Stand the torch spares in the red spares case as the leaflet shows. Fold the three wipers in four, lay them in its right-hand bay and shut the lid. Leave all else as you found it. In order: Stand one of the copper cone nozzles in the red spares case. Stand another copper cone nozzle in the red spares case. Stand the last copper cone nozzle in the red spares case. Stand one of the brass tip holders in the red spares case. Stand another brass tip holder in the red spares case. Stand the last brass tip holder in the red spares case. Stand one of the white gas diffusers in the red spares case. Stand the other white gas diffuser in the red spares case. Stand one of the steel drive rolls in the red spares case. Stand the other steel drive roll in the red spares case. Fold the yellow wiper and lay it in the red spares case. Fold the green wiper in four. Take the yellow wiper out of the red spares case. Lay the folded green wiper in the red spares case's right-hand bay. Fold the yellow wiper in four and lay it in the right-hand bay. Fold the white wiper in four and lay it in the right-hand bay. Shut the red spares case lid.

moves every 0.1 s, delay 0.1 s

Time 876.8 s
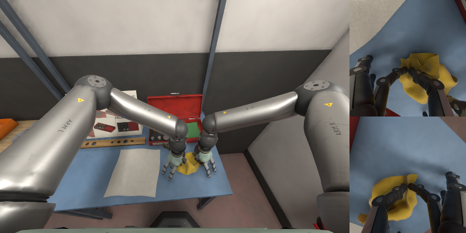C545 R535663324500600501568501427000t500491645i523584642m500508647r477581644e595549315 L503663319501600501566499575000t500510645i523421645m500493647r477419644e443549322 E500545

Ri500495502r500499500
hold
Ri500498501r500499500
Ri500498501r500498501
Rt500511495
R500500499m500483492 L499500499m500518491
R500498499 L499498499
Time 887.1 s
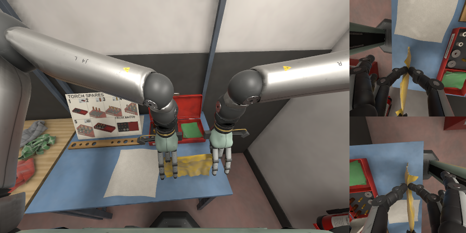C545 R540613312501600491509491401000t500491645i523578645m500508647r477577646e606514298 L493614308501600491490509599000t500509645i523422645m500494647r477422645e423516311 E500545

R499510511 L498510510
R499510511 L498511511e502505503
R498510511500500499500 L498511511500500500500
R498510510499500499500 L498510511
R499511511 L498510511499500500500
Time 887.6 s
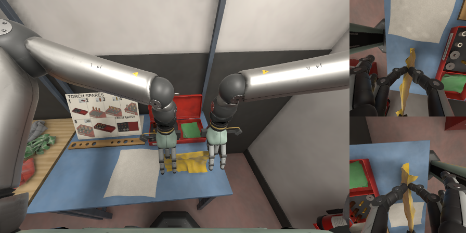C545 R539619318502599489509489401000t500491645i523578645m500508647r477577646e602518303 L492620314501599490490510599000t500509645i523422645m500494647r477422645e424519313 E500545

R499510511 L498510511
R499510511500500500500 L498510511
R499509512 L498509511500500500500
R499509512 L498509512
R499509511500500500500 L498510512
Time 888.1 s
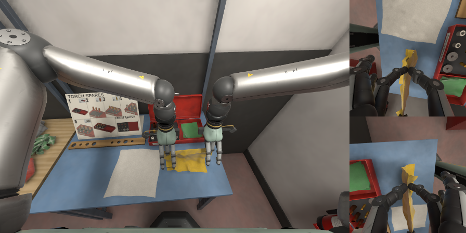C545 R539625325502599488509488401000t500491645i523578645m500508647r477577646e599522306 L491626321501599488490512599000t500509645i523422645m500494647r477422645e425523315 E500545

R499509511499500500500 L498510511500500499500
R499510512 L498509511499500499500
R498510512e490505507 L498509512
R498509511500500500500e490504506 L499509512
R499508511 L499509511
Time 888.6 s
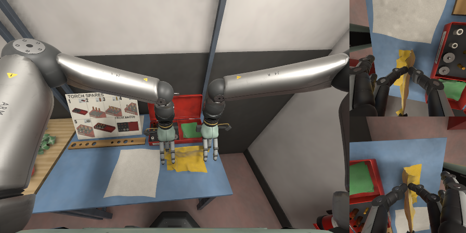C545 R538631332502599487509487401000t500491645i523578645m500508647r477577646e595525309 L491631328502599487491513599000t500509645i523422645m500494647r477422645e427527316 E500545

R499508511500500500500 L498508510500500500500
R499508510 L498508510
R499507508 L498507509
R499506507500500500500 L498506507500500500500
R499505507 L499505506
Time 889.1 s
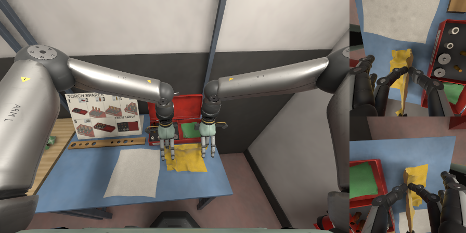C545 R538635338501599486509486401000t500491645i523578645m500508647r477577646e592528312 L490635334502599486491514599000t500509645i523422645m500494647r477422645e428530317 E500545

R499504505 L499504505
R500503504 L499503504
R500503503 L499503503500500500500
R500502502 L499502502
hold
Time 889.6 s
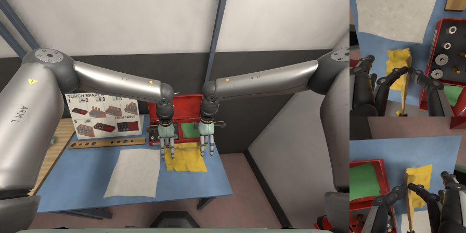C545 R538637341501599486509486401000t500491645i523578645m500508647r477577646e590529313 L490638336502599486491514599000t500509645i523422645m500494647r477422645e429532318 E500545

hold
R499499499
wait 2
R500500500499500500500 L500501500e506500501
R500502500 L500502501e506500501
R500504501 L500503502499500500500
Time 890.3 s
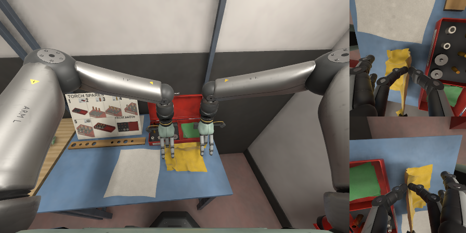C545 R537638341501599485509485402000t500491645i523578645m500508647r477577646e590530314 L490639337501599486491514599000t500509645i523422645m500494647r477422645e430531318 E500545

R499505502 L499504502
R499507501499500499500 L499506502
R500508500 L500507502499500500500
R500508496498501500500 L500508500498501500500
R500508492497501500500 L500509496498501500500
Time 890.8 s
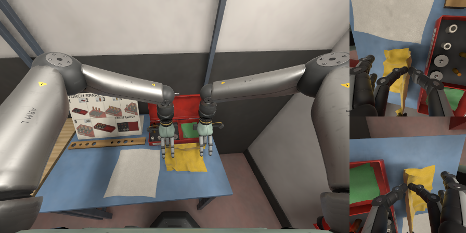C545 R537642342502599483508483402000t500491645i523578645m500508647r477577646e588533315 L490642338501599483491517598000t500509645i523422645m500494647r477422645e432534319 E500545

R501507489497501500500 L501508492497501500500
R501505487498501500500 L501506489497501500500
R501504486498501500500 L501505488497501500500
R501504486497501500500 L501504488497501500500
R501504487497501500500 L501504488498501500500
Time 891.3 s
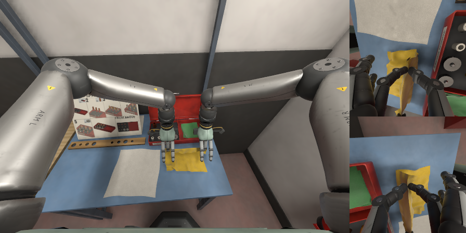C545 R538646335502598478507478403000t500491645i523578645m500508647r477577646e589535315 L491646333501598478493522597000t500509645i523422645m500494647r477422645e433537320 E500545

R501504487497501500500 L500505488498501500500
R501504487497501499500 L500505488497501499500
R501504487497501499500 L501505489496501499500
R501505487496501500500 L501505489496501500500
R501505488496501500500e500503501 L500505489497501500500
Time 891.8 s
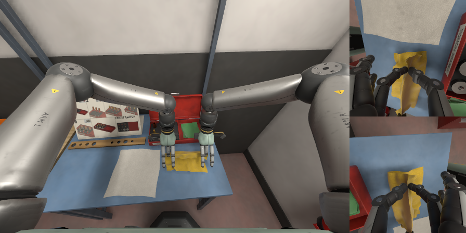C545 R539649329502596472505472404000t500491645i523578645m500508647r477577646e591538315 L492649327501596472495528596000t500509645i523422645m500494647r477422645e433540320 E500545

R501505488497501500500e499503501 L500505488497501500500
R500505487497501500500e500504501 L500505488497501500500
R500505487497501500500 L501505488497501500500
R501505487497501500500 L501505488497501500500
R501504488497501500500 L501505489497501500500
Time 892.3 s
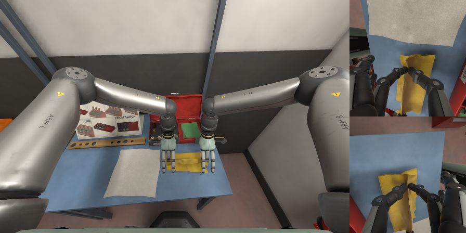C545 R540652322501594466503466406000t500491645i523578645m500508647r477577646e591540315 L492652322500594467497533594000t500509645i523422645m500494647r477422645e434543321 E500545

R501503490497501500500 L500504491497501500500
R501503491498501500500 L500503492498501500500
R500503493499501500500 L500502493498501500500
R500501494499500500500 L500502495
R500500496499500499500 L500501496
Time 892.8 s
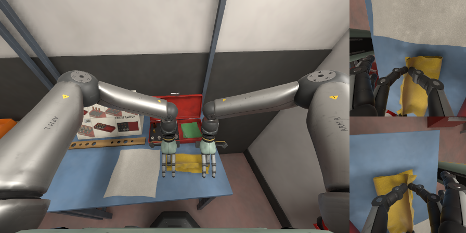C545 R540654318500593463502463407000t500491645i523578645m500508647r477577646e592542315 L493654318500593463498537593000t500509645i523422645m500494647r477422645e435545321 E500545

R500500497
hold
hold
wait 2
R500500499 L499500499499500500500
R500501498500501501500 L499501498
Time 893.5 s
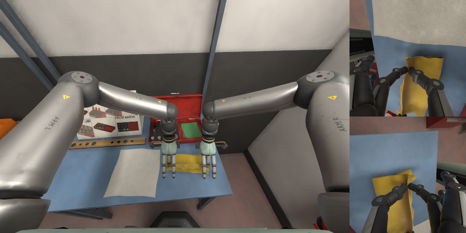C545 R540654318501593462501462407000t500491645i523578645m500508647r477577646e592542316 L493654318500593462498538593000t500509645i523422645m500494647r477422645e435546321 E500545

R500502497 L500503497499501499500
R500503496500501500500 L500504496498502499500
R500504496500501500500 L500505497
R500505497501502500500 L500505498499501500500
R500504498503501500500 L500505499502501500500
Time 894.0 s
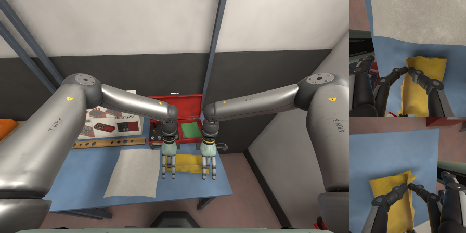C545 R540656317499593463499463407000t500491645i523578645m500508647r477577646e594544315 L493657316500591460501540591000t500509645i523422645m500494647r477422645e436548321 E500545

R500504498504500500500 L500504501505500500500
R499504499505500500500 L499503502506500500500
R499504499506500500500 L499503502505500499500
R500503499506500500500 L499504502505500499500e502498499
R500503500505500500500e505506498 L499504502505500500500e502498500
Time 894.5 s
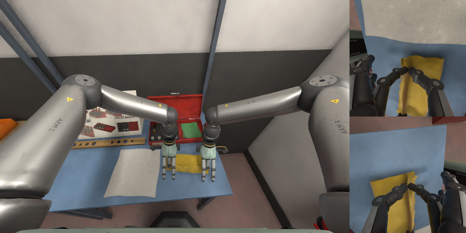C545 R540659317499596472499472404000t500491645i523578645m500508647r477577646e596545314 L493660318500595468501532595000t500509645i523422645m500494647r477422645e435547321 E500545

R499503500504500500500e504508499 L499502502504500500500
R500502499503500500500e503508499 L499501501502500500500
R500501499e503507499 L499500500501500500500
Re500503500
hold
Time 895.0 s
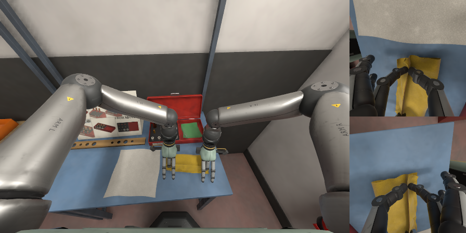C545 R540660317499597476499476403000t500491645i523578645m500508647r477577646e598548313 L493660319500596472501528596000t500509645i523422645m500494647r477422645e435547321 E500545

L499499499
hold
hold
R500499499502500500500 L500500499502500500500
R500500499503500499500 L500500498504500500500
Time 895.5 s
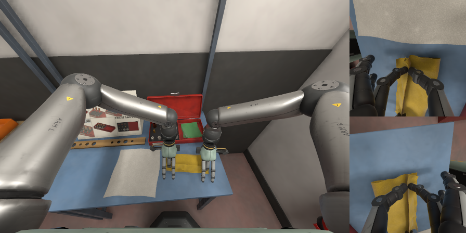C545 R540660317499597477499477403000t500491645i523578645m500508647r477577646e598548313 L493661319500596473501527596000t500509645i523422645m500494647r477422645e435547321 E500545

R499501498505500499500 L499500498506500500500
R499501498507500500500 L499501498507500500500
R500501498507500500500 L499502498508500500500
R500501498507500499500 L499502498509500500500
R500501498507500499500 L499501498509500500500
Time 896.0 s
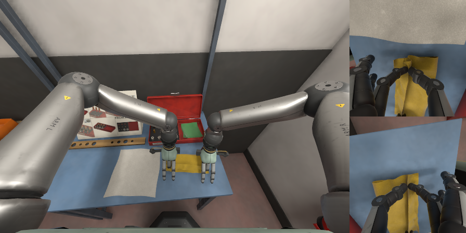C545 R540661317500599488499488401000t500491645i523578645m500508647r477577646e599548313 L493662319500599486501514599000t500509645i523422645m500494647r477422645e434546321 E500545

R499501498507500500500 L499501498508500500500
R500501498505500500500 L499501498506500500500
R500501498504500500500 L500501498505501500500
hold
hold
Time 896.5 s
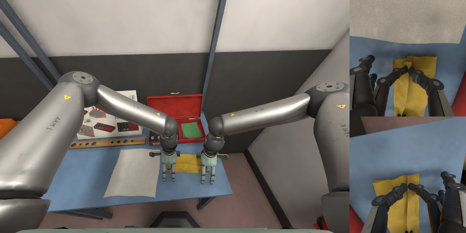C545 R541662317500600497499497400000t500491645i523578645m500508647r477577646e600548312 L493662319500600497502503600000t500509645i523422645m500494647r477422645e435546321 E500545

hold
hold
R499500499 L499500499
hold
R500501499 L499501499
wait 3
Lt500491496
Rt500503497i500506497m500492495r500507496 Lt500497498i500493497m500508495r500493497
R499500498t500491500i500516490m500507499r500517490 L499500498t500509500i500486492m500492499r500483491
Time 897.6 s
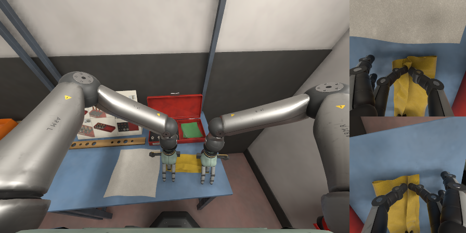C545 R541662317500600497499497400000t500491645i523578645m500508647r477578645e601548312 L493663319500600497502503600000t500509645i523422645m500494647r477422645e435546321 E500545

R499500497t500483500i500518489m500517500r500517490 L499500497t500517500i500481489m500482499r500481489
R499499497t500481501m500519501r500513491 L499500497t500519500i500486491m500479500r500484489
R499499497t500482501i500511493r500512491 L500499497t500514500i500488491m500485500r500490492
R500500497t500485500i500508494m500506500r500509493 L500499497i500492493m500493500r500493494
R500500497t500489500i500506495r500506495 L500499497i500494495
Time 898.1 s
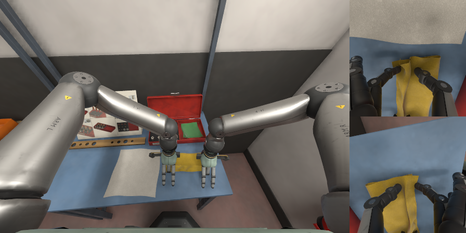C545 R540662316500600497499497400034t500474645i523598633m500525647r477598633e601548312 L493663318500600497502503600034t500526645i523402633m500475646r477401632e435546321 E500545

Rr500503498 L499500497t500501500
R499500498 L499501497
R499500497t500498500i500501499 L499501497
R499501497t500501500 L499501497
R499501497t500502500 L500501496
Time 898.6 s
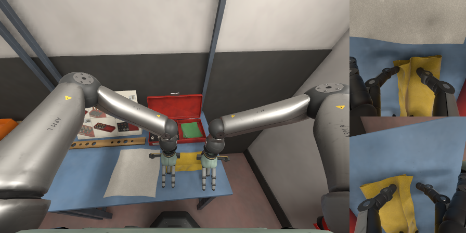C545 R540663315500600497499497400042t500465645i523602629m500526647r477603629e601549312 L493663317500600497502503600036t500528645i523397629m500474646r477398629e435546321 E500545

Rt500504500
R500501496t500505500 L499501497t500499501
Rt500506500 L499501497
hold
Rt500505500
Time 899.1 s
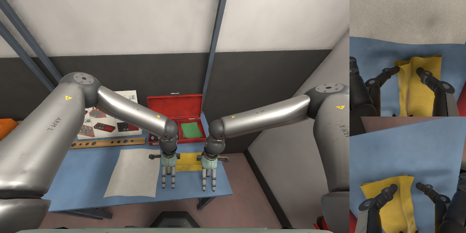C545 R540663315500600497499497400038t500469645i523602629m500526647r477603629e601549312 L493663316500600497502503600036t500528645i523397629m500474646r477398629e435546322 E500545

hold
Rt500504501 Lt500499500
hold
Lt500501500m500497500
L499502500t500506500m500494500
Lt500511500m500491501
Rt500499500 L499501501t500513500m500492500
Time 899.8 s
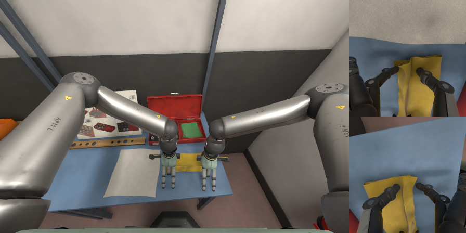C545 R540662315500600498499498400034t500474645i523602629m500526647r477603629e601549313 L493663316500600497502503600040t500529645i523397629m500471646r477398629e435546322 E500545

L499501502t500513500
L500502502t500511500
L500501501
Rt500499500 L499501501
L499501502
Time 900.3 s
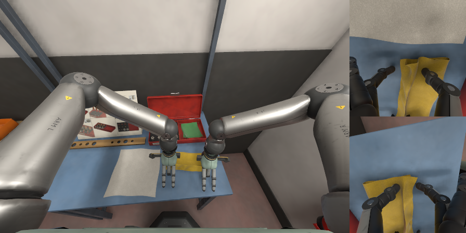C545 R540663315500600497499497400034t500474645i523602629m500526647r477603629e601549313 L493663317500600497502503600060t500542645i523397629m500464646r477398629e435546322 E500545

Rt500498500 L499502502t500501500
hold
L499501500t500499500
Lt500499501
Rt500498501 Lt500498501
Lt500498501
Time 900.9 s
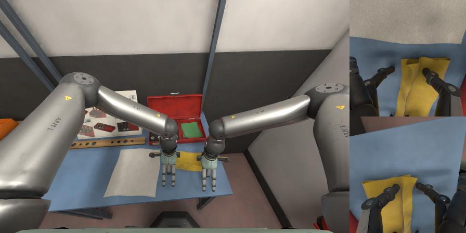C545 R540663314500600497499497400035t500473644i523602629m500526647r477603629e601549313 L493663318500600497502503600059t500541645i523397629m500464646r477398629e435546322 E500545

L499499499500500500500t500497501
L499497499500499500500
Rt500497501 L500495500t500497500
L500491500500498500500
L500488500
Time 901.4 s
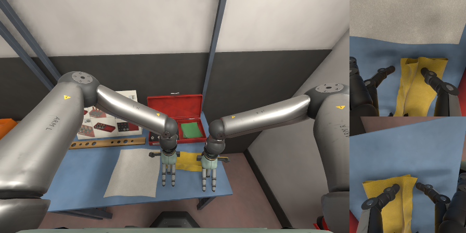C545 R541663314500600497499497400035t500473645i523602629m500526647r477603629e601549312 L493661319500600498500502600056t500538645i523397629m500464646r477398629e434545321 E500545

L499488499501499500500
L499489499501498500500
L500490500
Rt500496501 L500493500
L500496499
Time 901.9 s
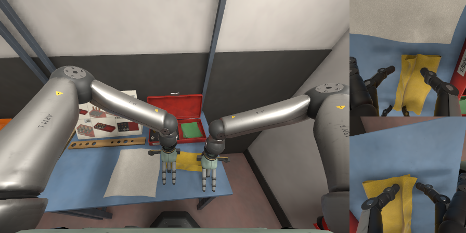C545 R541663314500600497499497400035t500473645i523602629m500526647r477603629e601549312 L493656319500600499498501600056t500538645i523397629m500464646r477398629e433542321 E500545

hold
hold
L499500500501500500500t500499500
L500500502t500496500m500504500
L501499503t500492500m500507500
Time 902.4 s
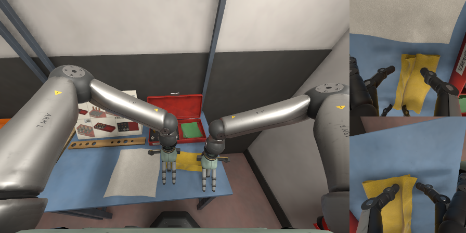C545 R541663314500600497499497400035t500472645i523602629m500526647r477603629e601549312 L493655319500600499498501600055t500537645i523397629m500465646r477398629e433541321 E500545

L502499503t500489500m500511500
L502499504t500488500m500512500
L502499505501500500500t500494500m500504500
L502501506t500495499i500502502m500506499r500501501
L501503505t500498500i500501500m500501500r500499500
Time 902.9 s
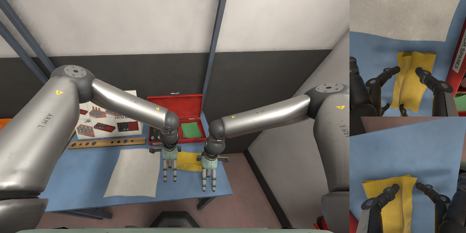C545 R541663314500600497499497400035t500472645i523602629m500526647r477603629e601549312 L494655322500600500498500600032t500526645i523397629m500476646r477398629e434542321 E500545

L500505502t500495500i500501500m500504500
L500506500t500498500m500502500
L500507500t500494498i500502502m500508498r500502502
L500507500t500498500i500498499m500501500r500500499
L500506499t500497499i500499500m500503499r500500499
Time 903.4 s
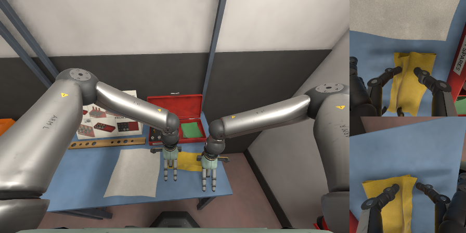C545 R541663314500600497499497400035t500472645i523602629m500526647r477603629e601549312 L495659323500600500498500600021t500521644i523399630m500482645r477399631e435544321 E500545

L499506499t500494499i500503503m500506499r500501501
L499506499t500501500i500500499m500499501r500498498
L499505499t500502501i500500499
L499503499t500503501r500496496
L500502499
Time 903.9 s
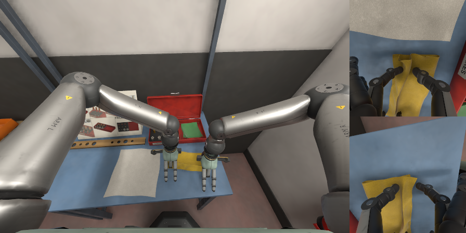C545 R541663314500600497499497400035t500472645i523602629m500526647r477603629e601549312 L494662323500600500498500600021t500520645i523399629m500481646r477401633e436546322 E500545

L500501499i500500501
hold
Li500500501
Rt500496501
hold
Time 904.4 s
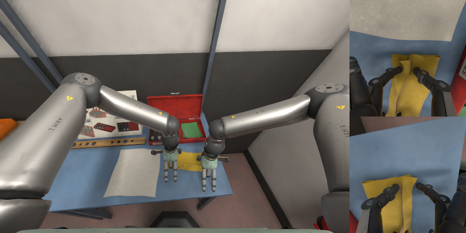C545 R541663314500600497499497400035t500472645i523602629m500526647r477603629e601549312 L495663323500600500498500600022t500521645i523398630m500481646r477401632e436547322 E500545

L499501499501500499500
L499502499502500499500i500499499
L500503499502500500500
L500503500
Rt500497501
Lm500498501
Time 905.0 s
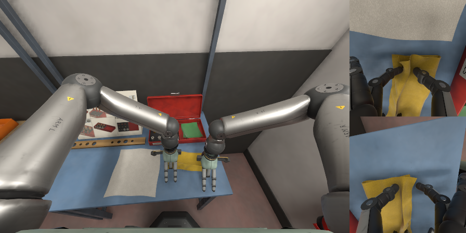C545 R540663315500600497499497400036t500472645i523602629m500526647r477603629e601549313 L495663323500600502498498600021t500521645i523399630m500482645r477401632e436547322 E500545

Li500498498m500498502
hold
Rt500498501 Lt500503500m500495502
L499503501t500506500m500490502
L499502503t500510500m500485502
L499502503t500511500m500480501
L499503503t500511500m500478501
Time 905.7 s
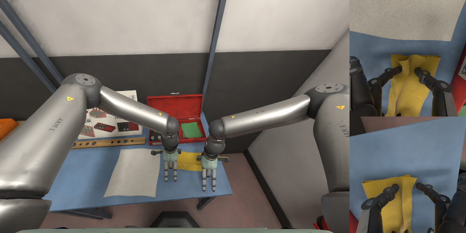C545 R540663315500600497499497400036t500472645i523602629m500526647r477603629e601549313 L495663324500600502498498600032t500527645i523399631m500477646r477401632e436547322 E500545

L499502502m500479501
L499502501m500482501
L499503502t500502500
L499503502t500499500i500498498m500494501
L499502502t500495499i500500499m500508500r500497498
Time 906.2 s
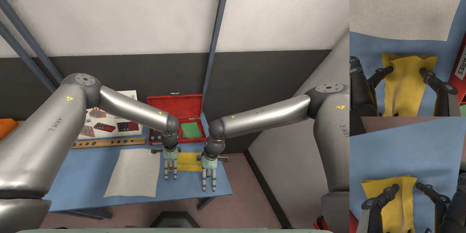C545 R540662314500600497499497400036t500472645i523602629m500526647r477603629e601549313 L494663326500600502498498600059t500535645i523399631m500459645r477401632e436547322 E500545

L499502502t500491498i500503502m500516499r500501500
Lt500490498i500506505m500520498r500504504
Lt500491499i500506505r500506505
L500501500i500505503m500508500r500506505
Li500503502m500502501r500507505
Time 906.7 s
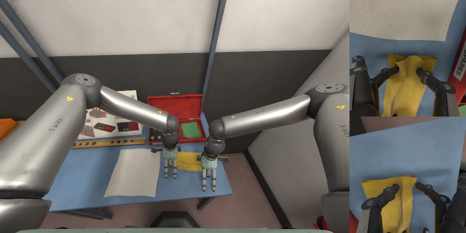C545 R541662314500600497499497400036t500472645i523602629m500526647r477603629e601549312 L494664327500600502498498600031t500525643i523407637m500476644r477404635e436547322 E500545

Lt500498501i500501500m500500502r500504503
Li500501501m500498502r500501501
Rt500498500 Li500501500
Li500500499r500499499
L500501500t500506501i500496496m500493502r500496497
Lt500513501i500489492m500488502r500495496
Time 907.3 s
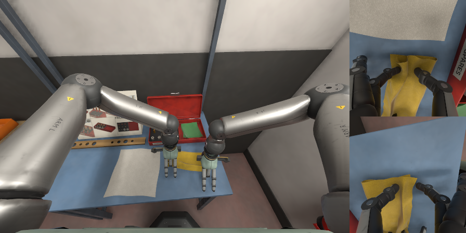C545 R541663314500600497499497400036t500472645i523602629m500526647r477603629e601549313 L494663327500600502498498600028t500523644i523411639m500477645r477409638e436547322 E500545

L500501501t500516501i500488491m500485502r500488490
Lt500513500i500491493m500484502r500490492
Rt500498501 L499502500m500485502
Lm500486502r500496496
L499502499m500487502r500498498
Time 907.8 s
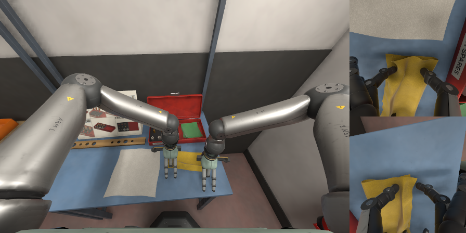C545 R540663314500600497499497400036t500472645i523602629m500526647r477603629e601549312 L495663328500600502498498600054t500538645i523398629m500467645r477399630e436547322 E500545

L499502500m500487501
Lm500489501
Lm500491501
L499502500
Lt500498500m500500501
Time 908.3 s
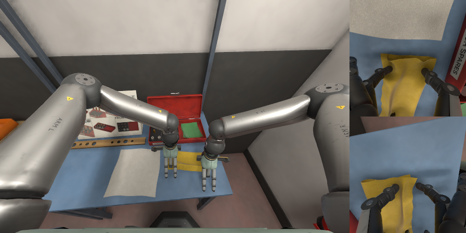C545 R540663314500600497499497400036t500472645i523602629m500526647r477603629e601549312 L494663328500600502498498600063t500539645i523398629m500458646r477397629e436547322 E500545

L499502500t500494500i500503503m500510500r500503503
Lt500490499i500506505m500516499r500506505
L499501500m500517498
Lt500493499i500506505m500512499r500506505
Lt500494500i500506505r500506505
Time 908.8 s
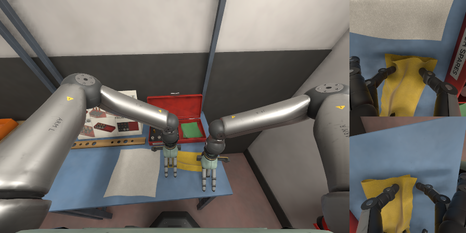C545 R541663314500600497499497400036t500472645i523602629m500526647r477603629e601549313 L494663329500600502498498600042t500531644i523403633m500472645r477403634e436547322 E500545

L500500499i500507505m500502501r500506505
Lm500500501r500504503
Lt500498500i500501501r500499499
Li500500499r500496497
Rt500499501 Li500498498r500496497
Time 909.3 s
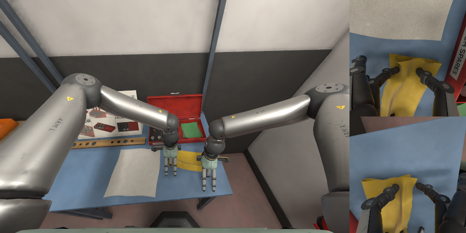C545 R541663314500600497499497400036t500472645i523602629m500526647r477603629e601549312 L494663329500600502498498600034t500526644i523408638m500475645r477409638e436547322 E500545

L500500498t500501500i500498498m500498501r500493495
L500500496t500508501i500493495m500492502
Rt500498501 L500500495t500514501i500491494m500486502r500495496
L499501494t500515501i500491493m500485502
L499501494t500511500m500485501r500496497
